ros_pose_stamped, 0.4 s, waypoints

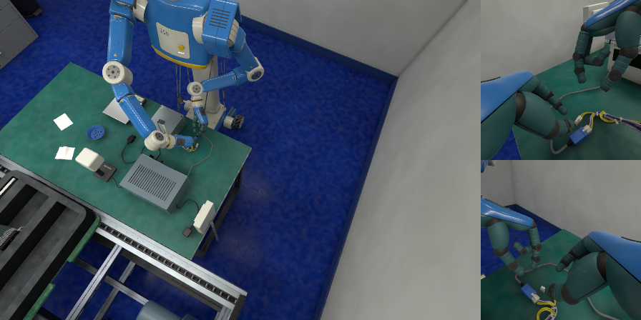R 405 184 113, -48 -12 -87, -24 97 0, 14, tips 15 26 124, 15 67 125, 6 43 74. L 335 183 79, 52 -14 -84, -32 -95 -3, 3, tips 15 -34 124, 16 -60 125, 6 -43 74. Base. Camera 881 613 1297, -37 -12 -92, -40 92 5
right_pose: {position: {x: 0.4050, y: 0.1836, z: 0.1133}, orientation: {x: 0.119, y: -0.959, z: 0.032, w: 0.257}}
right_gripper: {position: 0.0137}
right_thumb: {thumb_x: 0.0154, thumb_y: 0.0265, thumb_z: 0.1242}
right_index: {index_x: 0.0153, index_y: 0.0670, index_z: 0.1253}
right_middle: {middle_x: 0.0061, middle_y: 0.0434, middle_z: 0.0740}
left_pose: {position: {x: 0.3348, y: 0.1832, z: 0.0786}, orientation: {x: 0.947, y: -0.159, z: 0.278, w: 0.029}}
left_gripper: {position: 0.0030}
left_thumb: {thumb_x: 0.0148, thumb_y: -0.0339, thumb_z: 0.1243}
left_index: {index_x: 0.0155, index_y: -0.0604, index_z: 0.1253}
left_middle: {middle_x: 0.0065, middle_y: -0.0434, middle_z: 0.0740}
base: {forward: 0.0000, left: 0.0000, turn_left: 0.000}

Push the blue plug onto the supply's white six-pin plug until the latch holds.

right_pose: {position: {x: 0.4051, y: 0.1838, z: 0.1131}, orientation: {x: 0.119, y: -0.959, z: 0.033, w: 0.257}}
right_gripper: {position: 0.0139}
right_thumb: {thumb_x: 0.0157, thumb_y: 0.0264, thumb_z: 0.1239}
right_index: {index_x: 0.0159, index_y: 0.0667, index_z: 0.1249}
right_middle: {middle_x: 0.0061, middle_y: 0.0434, middle_z: 0.0746}
left_pose: {position: {x: 0.3387, y: 0.1973, z: 0.0438}, orientation: {x: 0.898, y: -0.283, z: 0.321, w: 0.099}}
left_gripper: {position: 0.0000}
left_thumb: {thumb_x: 0.0157, thumb_y: -0.0381, thumb_z: 0.1234}
left_index: {index_x: 0.0164, index_y: -0.0553, index_z: 0.1241}
left_middle: {middle_x: 0.0064, middle_y: -0.0435, middle_z: 0.0736}
base: {forward: 0.0000, left: 0.0001, turn_left: 0.000}
